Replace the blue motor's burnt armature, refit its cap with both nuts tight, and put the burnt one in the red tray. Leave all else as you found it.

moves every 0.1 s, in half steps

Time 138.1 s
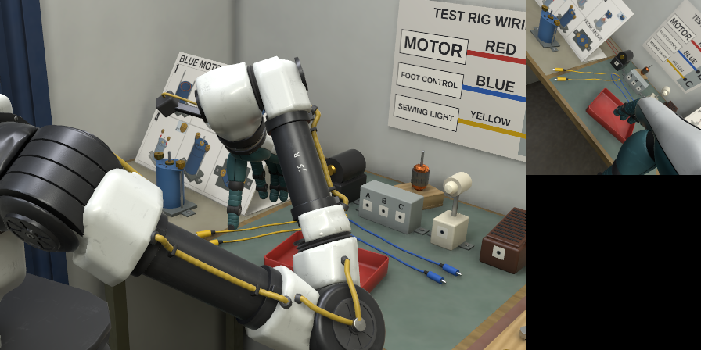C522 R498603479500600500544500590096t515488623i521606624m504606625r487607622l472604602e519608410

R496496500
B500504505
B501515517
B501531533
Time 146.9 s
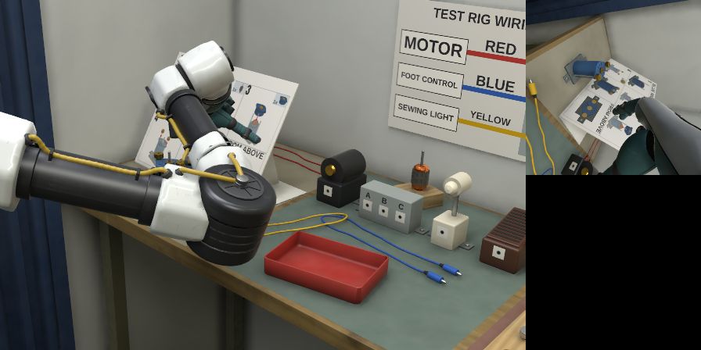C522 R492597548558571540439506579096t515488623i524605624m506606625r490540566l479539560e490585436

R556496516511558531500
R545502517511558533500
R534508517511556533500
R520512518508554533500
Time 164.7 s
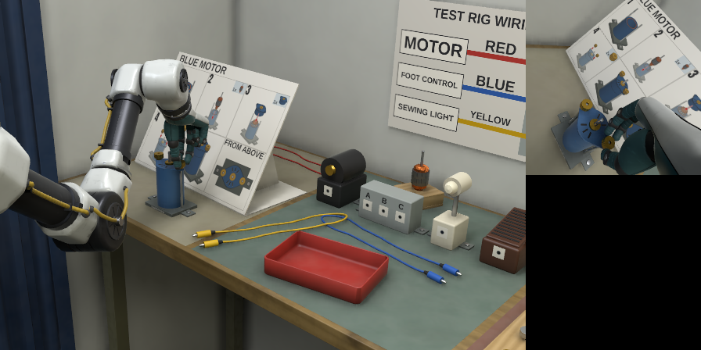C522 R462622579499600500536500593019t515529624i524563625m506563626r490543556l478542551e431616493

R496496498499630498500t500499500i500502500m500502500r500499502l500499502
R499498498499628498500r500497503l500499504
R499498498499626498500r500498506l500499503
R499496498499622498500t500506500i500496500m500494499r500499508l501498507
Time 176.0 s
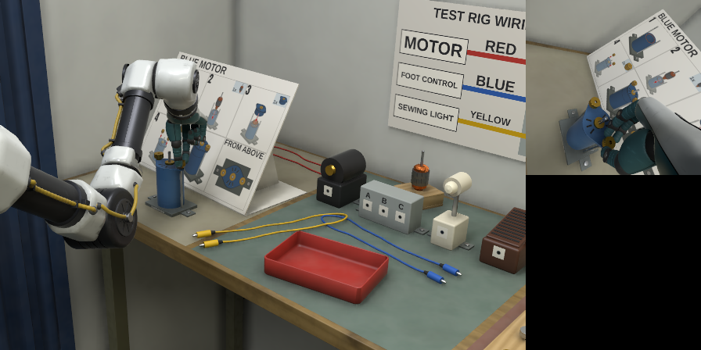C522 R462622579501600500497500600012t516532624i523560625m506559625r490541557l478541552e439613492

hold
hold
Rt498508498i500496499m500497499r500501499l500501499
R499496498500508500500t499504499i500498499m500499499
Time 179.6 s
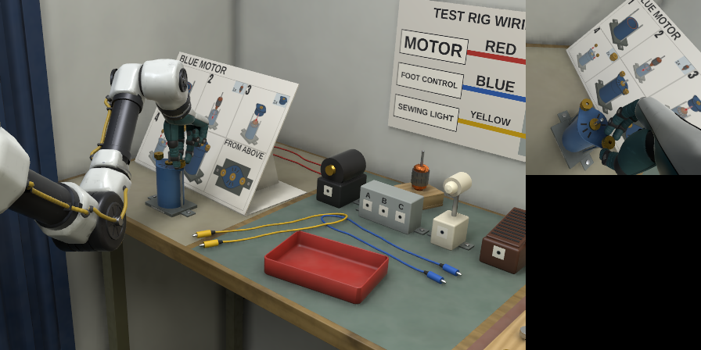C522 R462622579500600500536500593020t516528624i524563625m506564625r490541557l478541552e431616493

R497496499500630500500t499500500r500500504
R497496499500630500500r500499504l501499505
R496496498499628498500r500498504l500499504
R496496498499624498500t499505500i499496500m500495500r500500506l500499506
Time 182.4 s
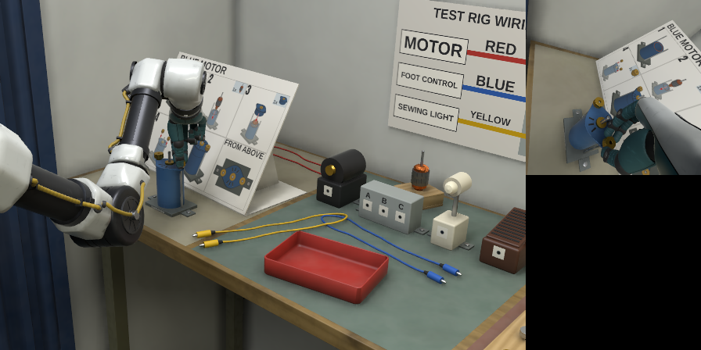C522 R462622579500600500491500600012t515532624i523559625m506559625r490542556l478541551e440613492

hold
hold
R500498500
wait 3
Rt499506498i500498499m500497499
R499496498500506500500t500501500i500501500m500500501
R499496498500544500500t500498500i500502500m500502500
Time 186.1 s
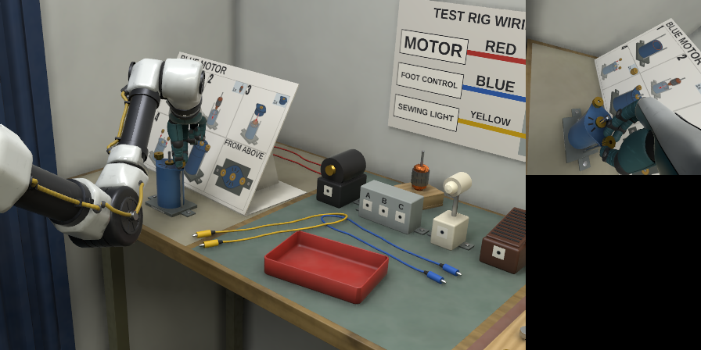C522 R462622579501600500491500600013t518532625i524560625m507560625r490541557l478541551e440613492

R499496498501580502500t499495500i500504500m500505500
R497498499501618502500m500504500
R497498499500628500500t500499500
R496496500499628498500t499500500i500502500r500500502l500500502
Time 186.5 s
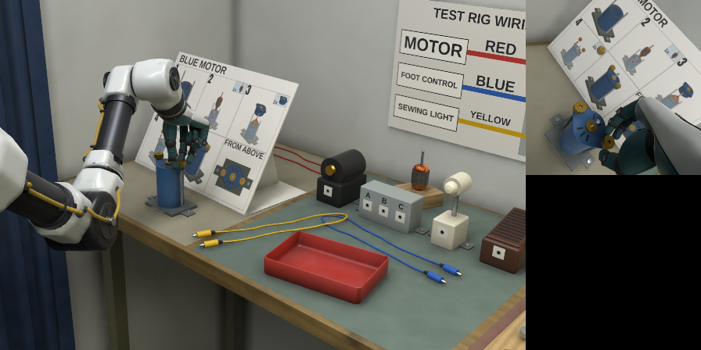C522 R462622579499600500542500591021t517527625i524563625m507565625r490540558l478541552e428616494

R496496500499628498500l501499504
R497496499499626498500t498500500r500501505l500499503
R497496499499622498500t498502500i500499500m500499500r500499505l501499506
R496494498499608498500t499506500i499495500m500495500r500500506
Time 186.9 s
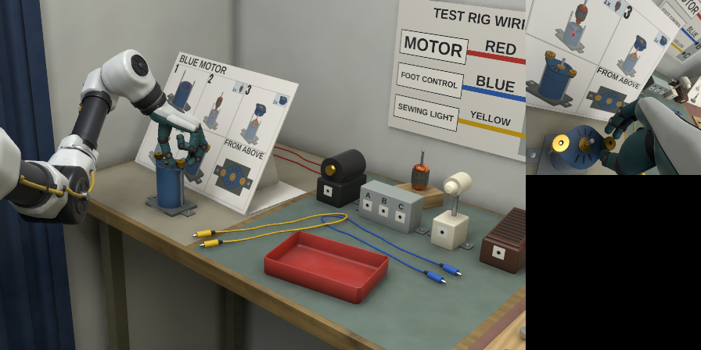C522 R462622580499600500595500531022t516528625i524565625m507565625r490541561l478540556e418606503

R496494498499586498500
R498496497500570500500t500506500i500494500m500495500
R499496498500564500500t500500499i500495500m500499500
R498496497500550500500t501503499i500499499
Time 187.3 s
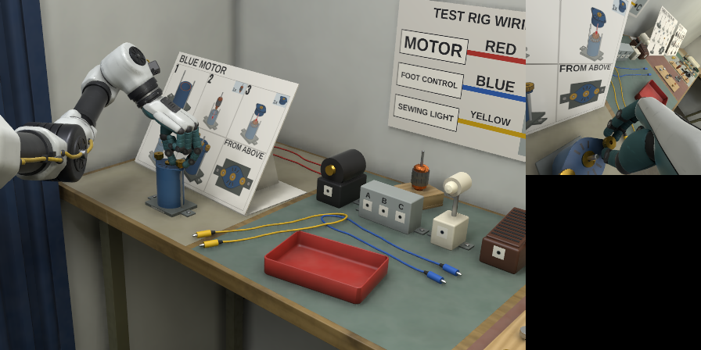C522 R462622580500600500596500471014t514531625i524559626m507561626r490540566l479539560e417591511

Rt502508498i499498499m499496499r500500499l500500499
R498496497500492500500t502514496i499497498m499494497r500500497l500500497
R498496497500462500500t502512497l501500497
R498496497500444500500r500500497
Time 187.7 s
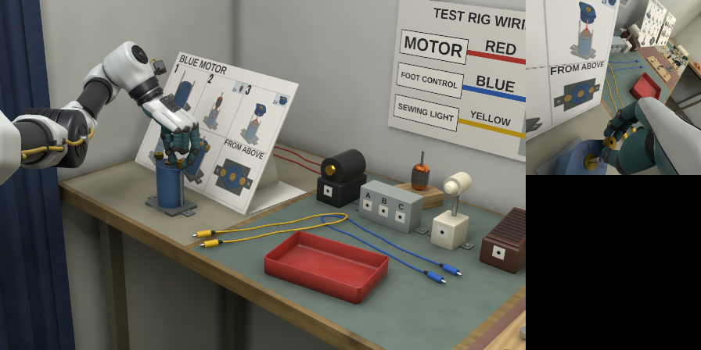C522 R462622580500600500595500469012t515532624i524559625m506561625r490540564l479539558e417590511

R500496496502436499500m500495498r500500497l501501497
R498496497502420499500t500511497i499495499
R499496498500400500500r500500497
R499496498500384500500t499513496i499494498m500495498r500500497l500500498
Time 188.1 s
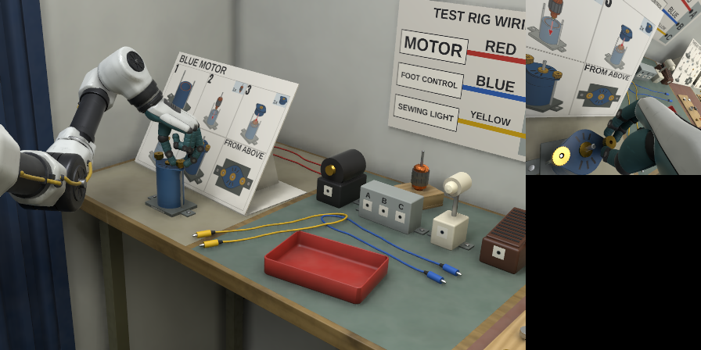C522 R462622580500600500598500519012t516532625i524559625m506560625r490540561l479540555e417606504

R501496497500376500500t499514496m500494498l500500498
R501496497502374499500i499494498r500501497l500500498
R499496498500374500500m500495498l500501498
R499496498500372500500
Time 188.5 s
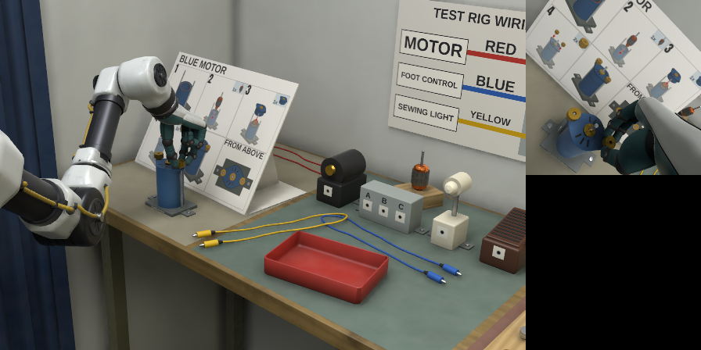C522 R462622580500600500562500579012t516532625i524559625m506559625r490541558l479540553e427615495

R499496498500372500500
R499496498503400501500t498514496r499501499l500501499
R499496498501446502500
R500496500501482502500
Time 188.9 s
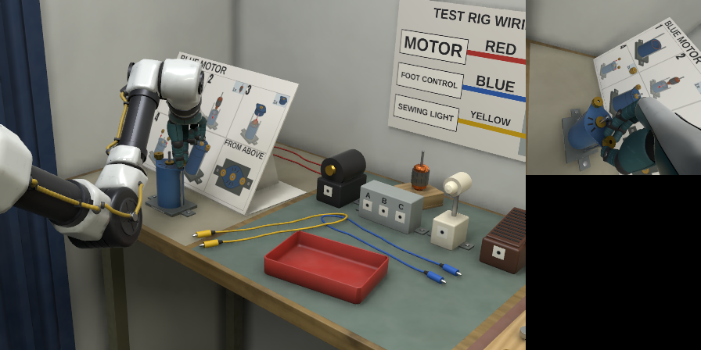C522 R462622579501600500492500600012t516533625i524559625m506560625r490542556l478542551e440613492

hold
hold
Rt498510497i499495498m500496498r500501500
R500496500498508501500t500503499i500499499m500499499
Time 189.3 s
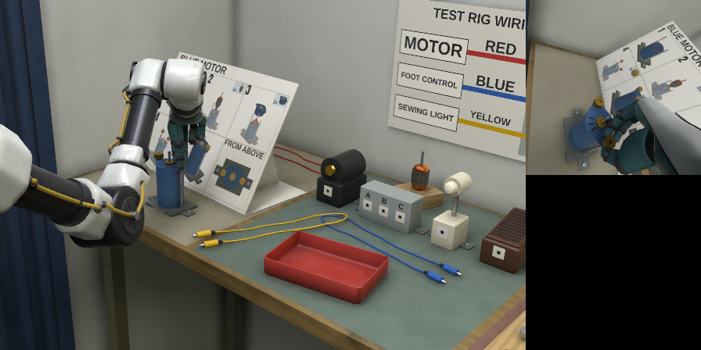C522 R462622579500600500490500600012t516532625i524559625m506560625r490542556l478542551e441613491

R500496500498546501500t500499500i500501500m500501500r500499500
R499496498498590501500t500497500i500504500m500503500r500499500
R497496499500622500500t500496500i500505500m500505500
R495496499500628500500t500497500
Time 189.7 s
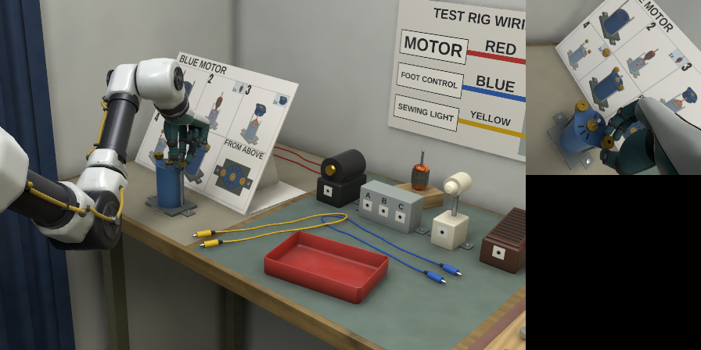C522 R463622579499600500536501593018t516529625i524563625m506562625r490541556l478542551e431615493

R495496499500630500500l500500501
R496498498499628498500r500499504l500499501
R497498499499626498500t499500499l501498505
R497496499499620498500t499506499i500497500m500497500r500499509l501497508
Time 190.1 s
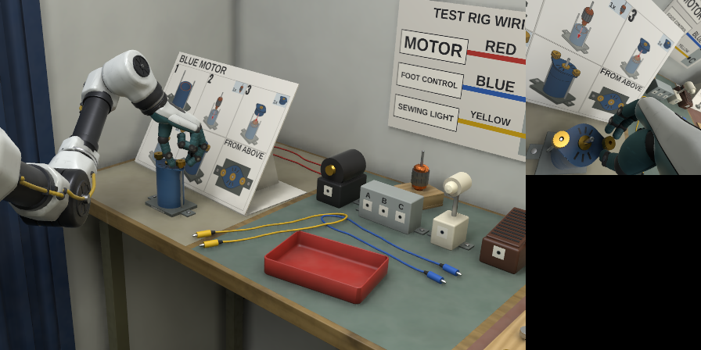C522 R462622580499600500596501527022t515528624i524565625m506565625r490540560l478540554e419609501

R497494499499602498500i500495500m500496500
R496494498499582498500m500496500r500500505
R496496498499570498500t501499500i499495500m500495500
R499496498500564500500t501498500i499495500m500498500
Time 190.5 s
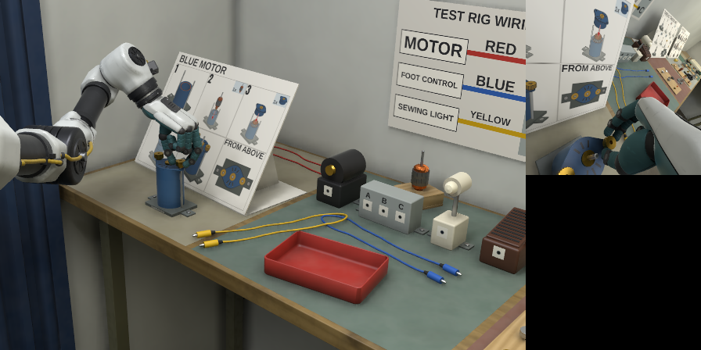C522 R462622580500600500596500473015t514530624i524560625m506561626r490540566l479539560e417594510

R499496498500546500500i500495500m500501500
R498496497500520500500t501505499i500499499m500498499
R495496496500484500500t501511498i499498498m500495498r500501498l500501498
R495496496500456500500t501509498m500496498r500500497l501500497
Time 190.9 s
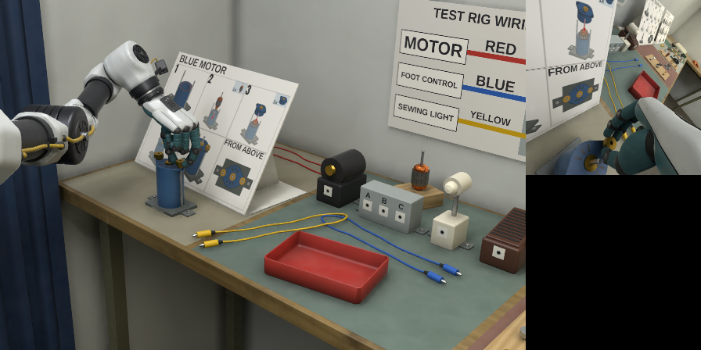C522 R462622580500600500593500463013t515531624i524558625m506561625r490540565l479539559e417586512

R497496495500440500500i499497499m500496498
R498496497500434500500t499507498i499496499r500500497l501501497
R498496497500416500500i499495499r500500497l501501497
R498496497500398500500t498508497m499495498
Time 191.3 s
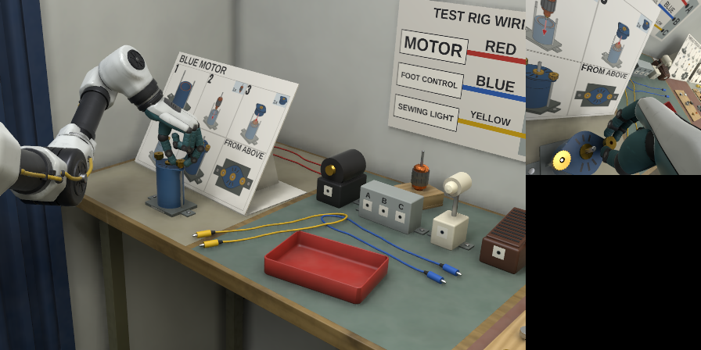C522 R462622580499600500599501514012t517532624i523559625m507561625r490540561l479540555e417602506

R498496497502382499500t498507498m499496499r500500497l500500498
R500496496502374499500t498508497m500495498l500500498
R501496497502372499500t498509497i499495498r500501497l500500498
R501496497500372500500t497511497i499494498m500495498l500501498
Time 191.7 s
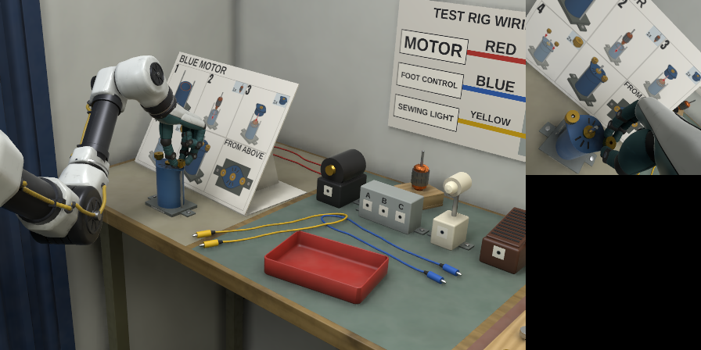C522 R462622580500600500567500574012t517532624i523559625m506560625r490540558l479540553e424615496

R501496497500372500500
R501496497500374500500t498510498i499496499m500496499
R501496497501410502500t499504499i500498499m500498499
R502496499501456502500t500499500i500501500m500501500r500500501l500499501
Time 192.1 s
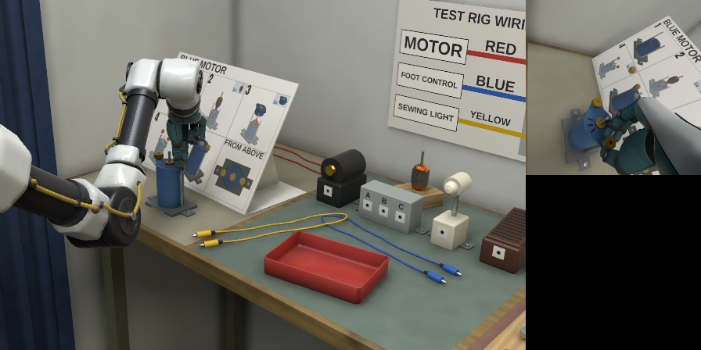C522 R462622579500600500493500600013t517532624i524559625m506560625r490541557l479541552e439613492

R500496500501524502500t500497500i500502500m500503500
R499496498500580500500t499497500i499502500
R496496498500616500500
R496496498500626500500
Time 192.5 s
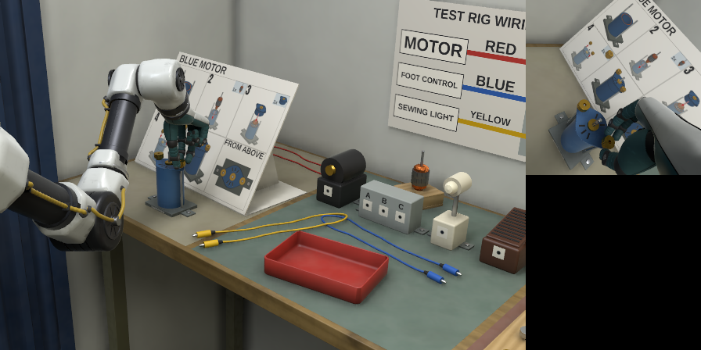C522 R462622579500600500542500591018t516529624i523562625m506563625r490541558l478540553e432616493

R497496499500630500500t500501500
R497496499500630500500
R497496499499626498500
R497496499499622498500t499501500i501499500m500499500r500499502l501500502
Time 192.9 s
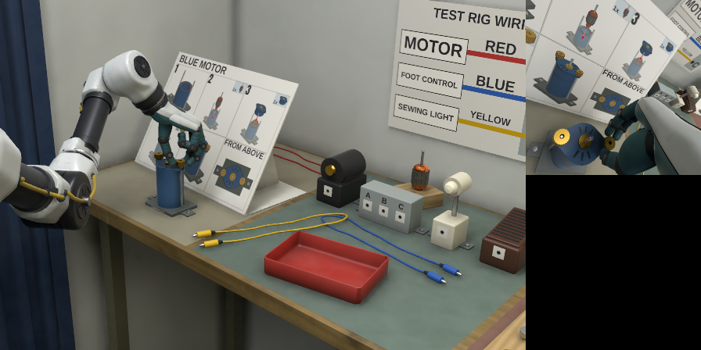C522 R462622580499600500591501541018t516529624i523562625m506563625r490541558l478540553e419610501

R497496499499608498500t499505500i501496500m500495500r500499508l501499507
R496494498499588498500t499500500
R498496497500570500500t499500500i500495500m500495500
R499496498500564500500t500504499i499499499m500499499
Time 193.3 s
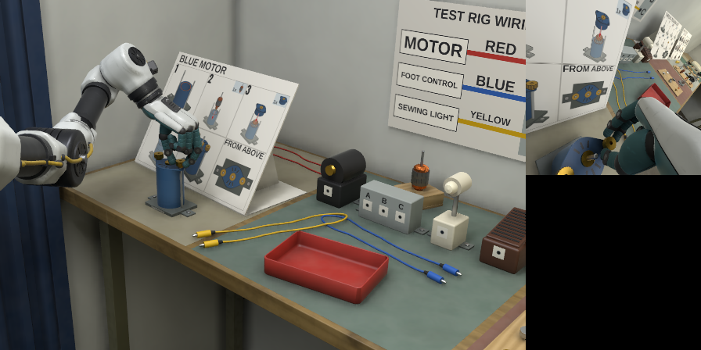C522 R462622580500600500597500475014t515529625i524558626m506560626r490540566l479539559e417595509

R498496497500550500500t501509498i499497499m500497498r500500499l500500499
Rt502514496i499496498m500495497r500500497l500500497
R495496496500492500500t502514496m499493497
R498494497500462500500t501509498i499497499m499495498r500500497l501500497
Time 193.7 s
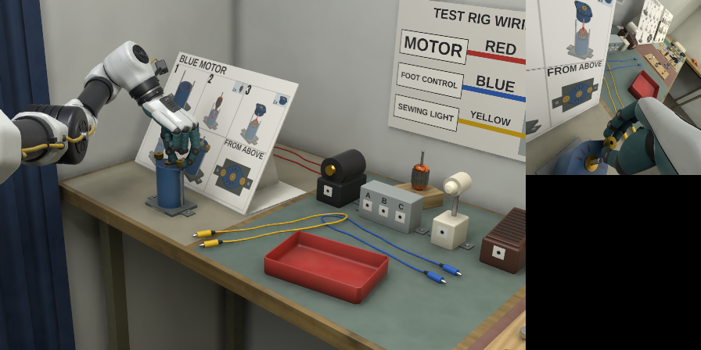C522 R462622580500600500594500465012t516532624i524558625m506561625r491540563l479539557e417586512

R498494497500442500500t500508498r500500497l501501497
R498494497500436500500i499496499m500495498
R498496497500420500500r500500497l500500498
R498496497500400500500r500500497l500500498
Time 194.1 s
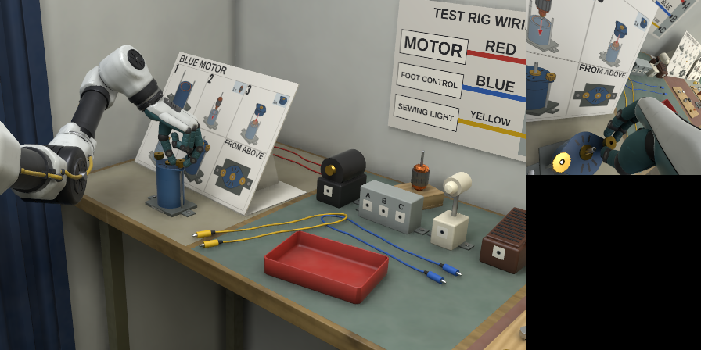C522 R462622580499600500599501510012t516532624i523559625m506560625r491540560l479539554e417601506

R498496497502384499500
R498496497502376499500t499510497i499495498r499501498l500501498
R499496498500372500500t498512497i499494498m500495498
R499496498500372500500r499501499
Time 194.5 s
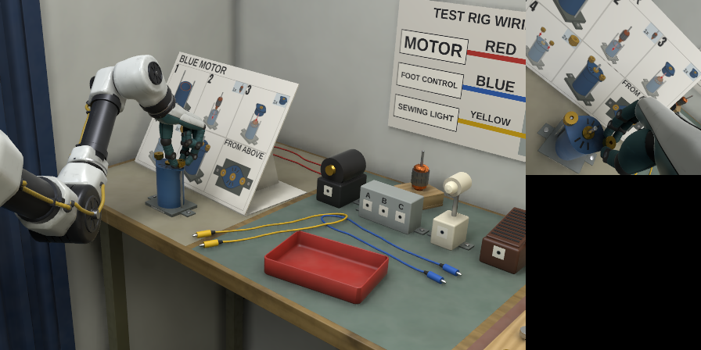C522 R462622580500600500570500571012t516532624i524559625m506559625r490541558l479540552e423614497

R499496498500372500500r500501499l500501499
R499496498500374500500t498512496
R501496497501400502500r500501499
R501494497501444502500
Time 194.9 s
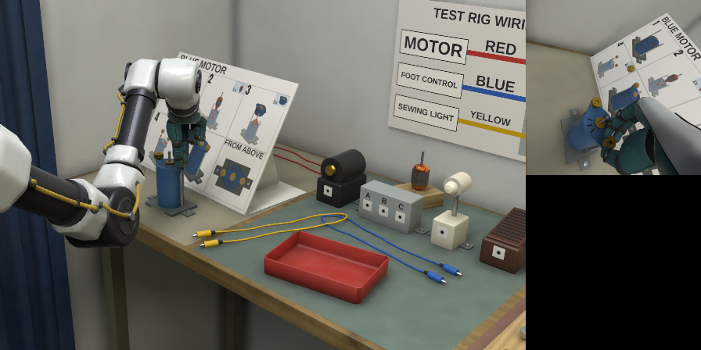C522 R462622580500600500494500600012t516532624i524559625m506559625r490542557l478541551e439613492

hold
Rr500502499l500501500
hold
Rt498508497i499495498m500496498r500501500
Rt500502500i500499500m500499500r500499500l500499500
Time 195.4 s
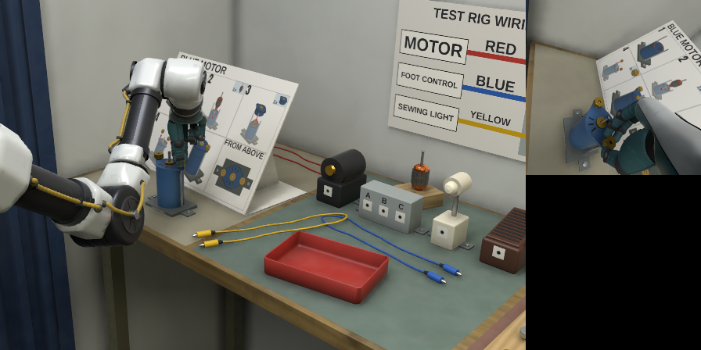C522 R462622580500600500491500600012t516532624i524559625m506560625r490543556l478542551e441613492

R500496500500510500500t500499500i500501500m500501500
R499496498500550500500t500497500i500504500m500504500r500499500
R499498498500594500500t500496500i500504500m500504500
R496498498500622500500
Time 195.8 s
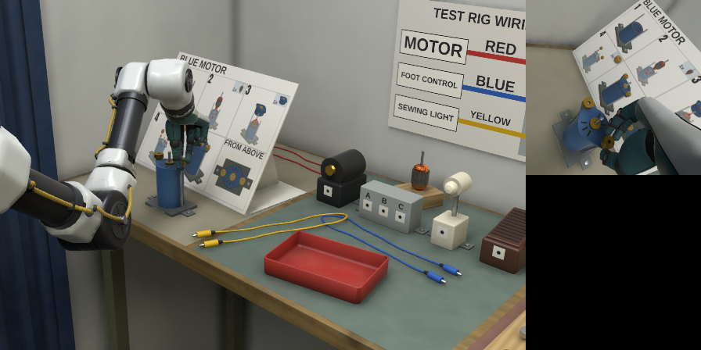C522 R463622579500600500529500596020t516528624i524563626m506563625r490542556l478541551e435615492

R495496499500626500500t500499500i500503500m500502500r500500501l501500501
R495496499499628498500m500502500r500500504l500500503
R497496499499628498500r500499503l500499503
R497496499499624498500t499501500r500499507l501498505
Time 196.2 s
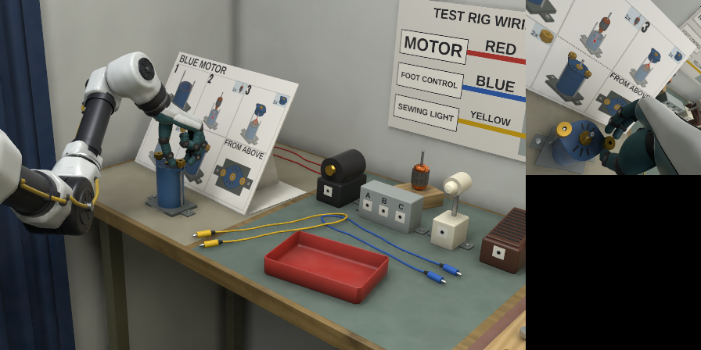C522 R462622580499600500590501544022t516528624i524565626m506565625r490541559l478540554e420612499

R497496499499618498500t499505500i500495500m500495500r500499507l501498506
R496496498499602498500
R496494498499582498500t500505500i500494500m500494500
R499496498500568500500t501499500i500494500m500494500
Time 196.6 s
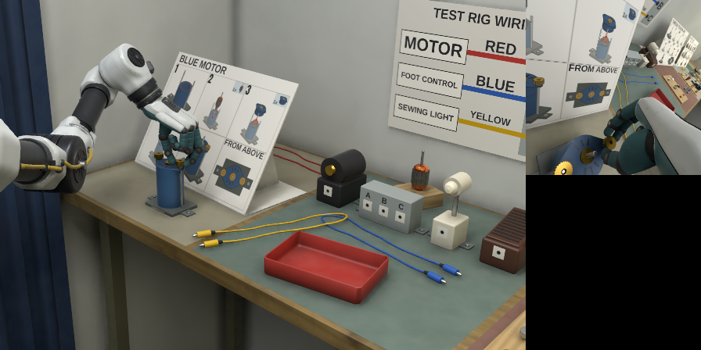C522 R462622580500600500598500482015t514530625i524560626m506561626r490540566l479539559e417597508

R499496498500562500500i500494500m500499500
R498496497500542500500t501503500i499499500m500498499
R495496496500516500500t500509498i499499499m500496498r500500499
R495496496500482500500t501512497i499496498m500494497r500500497l501500498
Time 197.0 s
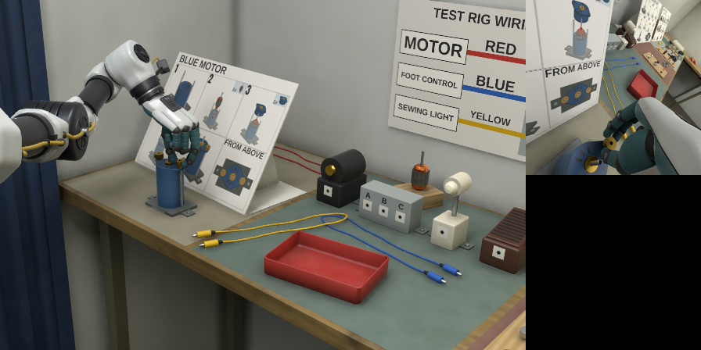C522 R462622580500600500592500460013t515531625i524558626m506560626r490540566l479539559e417584513

R496496498500456500500
R498496497500440500500i499494498r500500497l501501497
R498496497502432499500r500500497l501500497
R498496497502414499500t499508498
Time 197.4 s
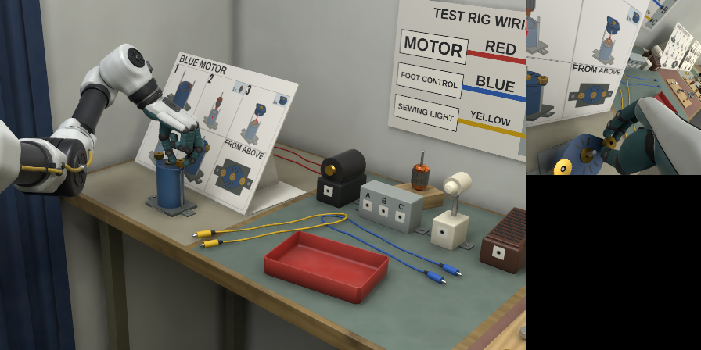C522 R462622580500600500600500499012t516532624i524558626m507560626r490540562l480539556e417598508

R498496497500394500500r500500497l500500498
R498496497500380500500
R498496497500374500500t499510497m499494498r500500497l500500498
R500496496500372500500t499512497l500501498
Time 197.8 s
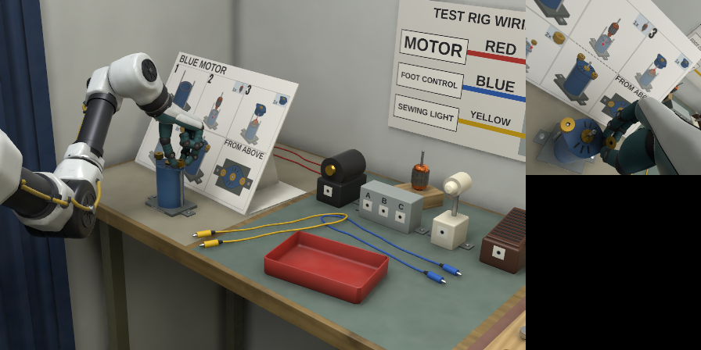C522 R462622580499600500573501569011t516532625i524558625m506559625r491540559l479539553e421613498

R501496497500372500500t499513496i498493497m500493497r499501497
R501496497502374499500t498513496l500501499
R501496497502378499500l500501499
R501492497501414502500i499494498r500501499
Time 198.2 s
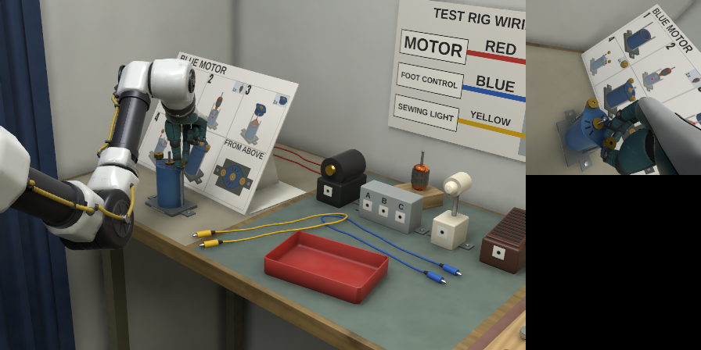C522 R462622580501600500501500600011t516532625i524557625m507559625r490541557l478541552e436614492

R501486497
R499488498501490502500r500502499l500501499
R499490498
R499494498500500500500
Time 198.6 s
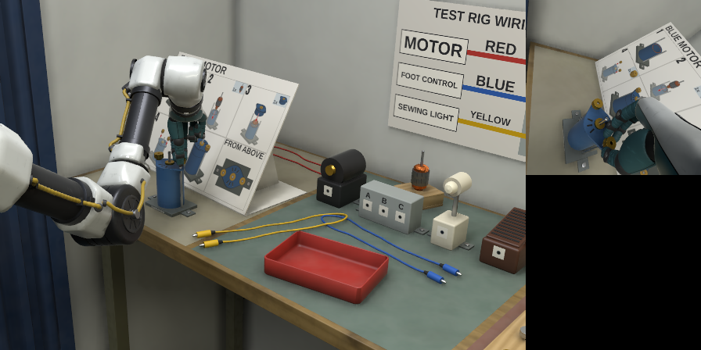C522 R462621580500600501491499600011t515532624i524557625m507560626r490543556l478542551e441612492

Rt499509498i499496499m499495498
hold
Rt499510497m499494498
Rt499512496i498495498m500493497
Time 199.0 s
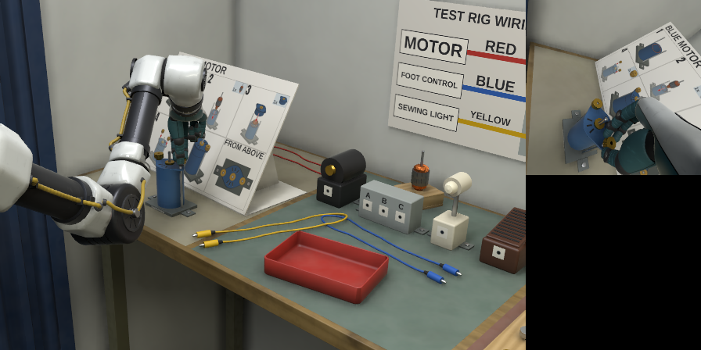C522 R462621580500600500491500600011t515532625i524557625m506560626r490543556l478542551e441612492

R499492498t500513496
R499480498
R499466498i499494498
R499454498t500511497i499495499
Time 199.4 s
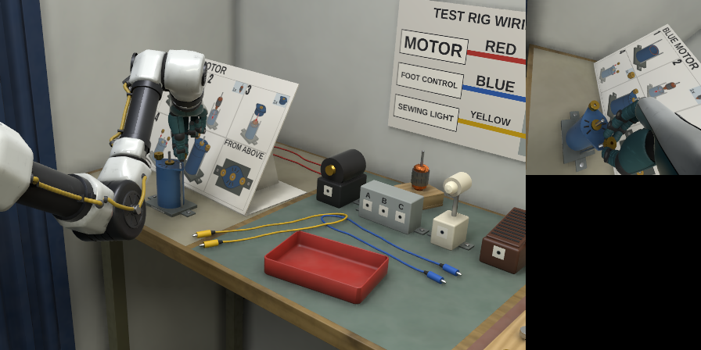C522 R462617580500600500491500600011t514532624i524557625m506560626r490543556l478542551e441611493

R510460489t500509498i499496499m500494498
R537480469
R560512453t500509497
R567544448
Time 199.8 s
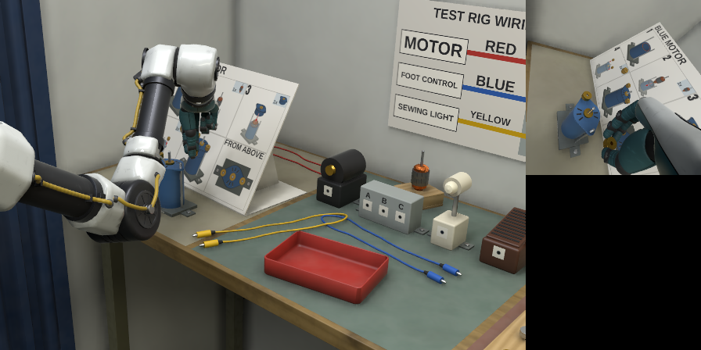C522 R468615575500600500491500600012t514532625i524557625m507560626r490543556l478542551e447610490

R553566457
R534582471
R519592482
R512596488
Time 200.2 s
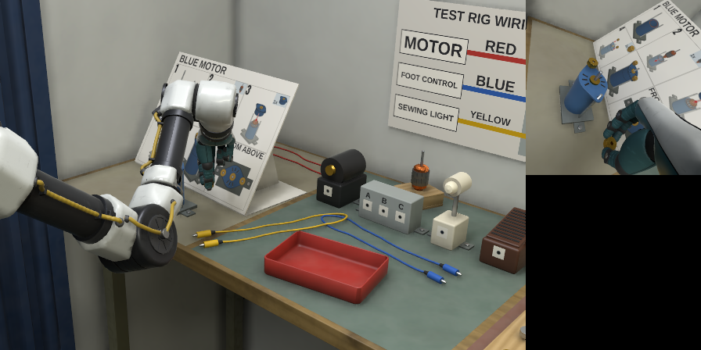C522 R477630569500600500491500600012t514532624i524557625m507560626r490543556l478542551e454616479

R507590491
R503570493
R498548497
R499528498
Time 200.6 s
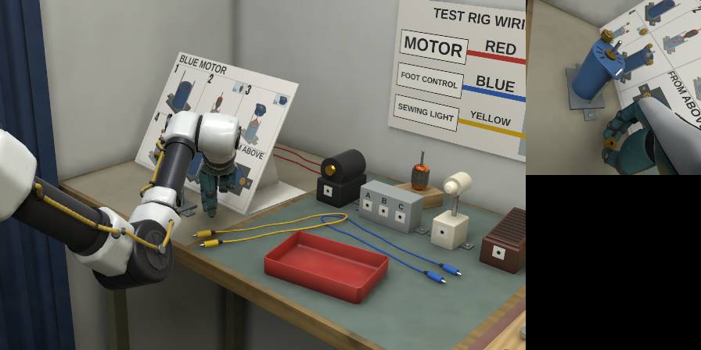C522 R478644568500600500491500600012t514532624i524557625m507560626r490543556l478542551e453620474

R497518499
R497510499
R496506498t501505499i500498499m500496498
Rt500501500i500499500m500499500
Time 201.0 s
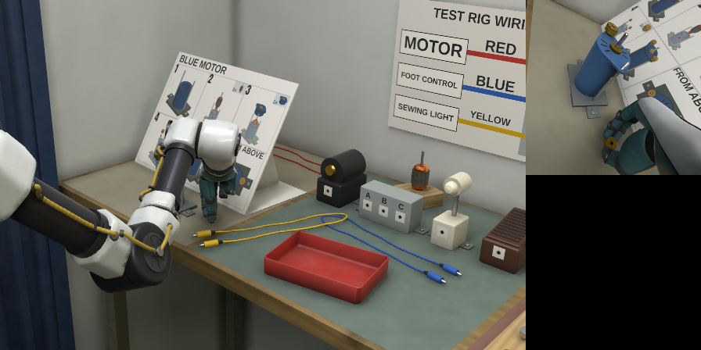C522 R478648568500600500491500600012t514531624i524557625m507560626r490543556l478542551e452621474

Rt500498500i500502500m500502500
Rt500496500i500504500m500504500
Rt500491500i501512500m500511500r500499502l500499501
Rt501491500i500512500m500510499r500498504l500498504
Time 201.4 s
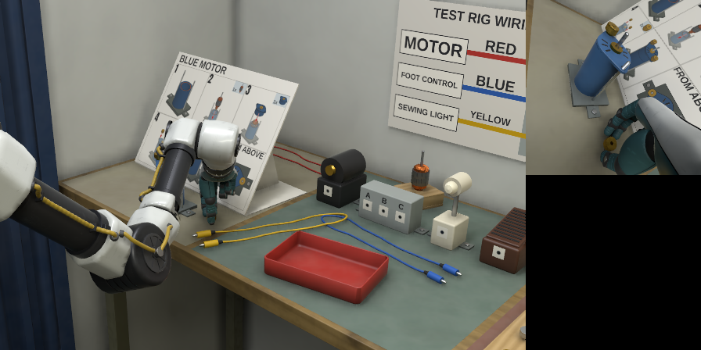C522 R478648568500600500491500600026t514525625i524565626m507567626r490542557l478541551e452621474

Rt501496500i500508500m500506499r500497505l500499503
Rt501500500m500501499r500499506l501499505
Rt500502500
Rr500500504
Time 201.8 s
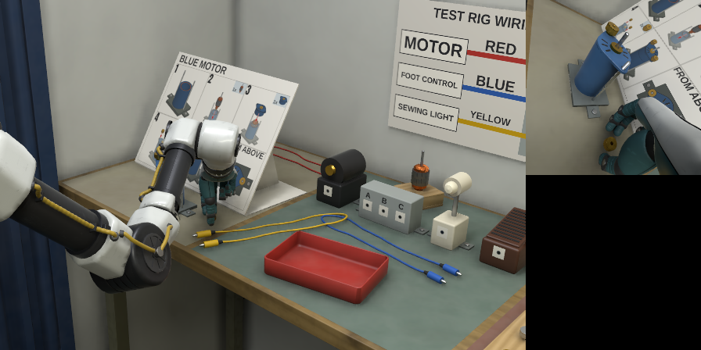C522 R478648568500600500491500600032t515523624i524570625m507571625r490541563l479540557e452621474

Rt500501500m500499500l500500502
Rr500500502
Rl500500502
Rr500500501
hold
R499494498l501499501
R499486498
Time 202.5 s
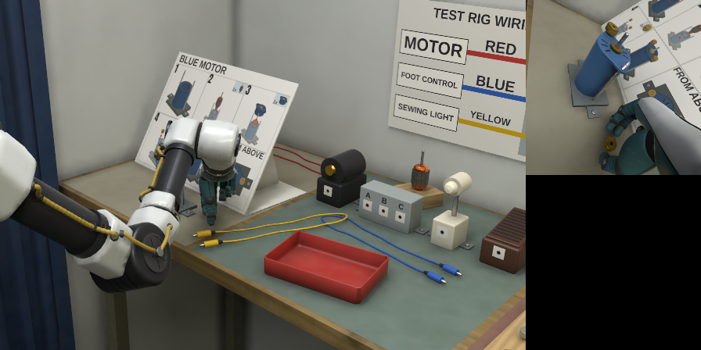C522 R478648568500600500491500600031t515524624i524570625m507570625r490540566l479539560e452621474

R499472498
R497456499
R497442499500502500500
R490418503500522500500
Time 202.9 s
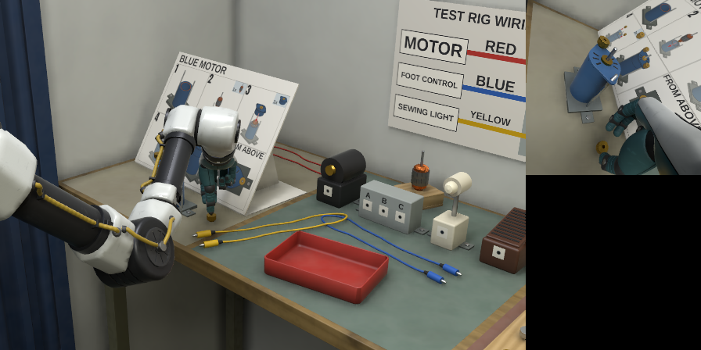C522 R478640568500600500492500600031t515524624i524570625m507570625r490540566l479539560e453620475

R483398510500546500500
R468388524500566500500
R457394533500576500500
R449414540500586500500
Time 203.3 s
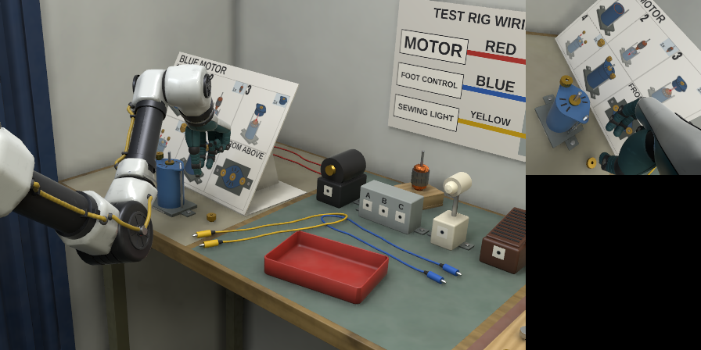C522 R472621573499600501534500594031t515524624i524570625m507570625r490540566l479539560e444617486

R447438541499592498500
R446460542497594499500
R444474543499594498500
R442484544499592498500
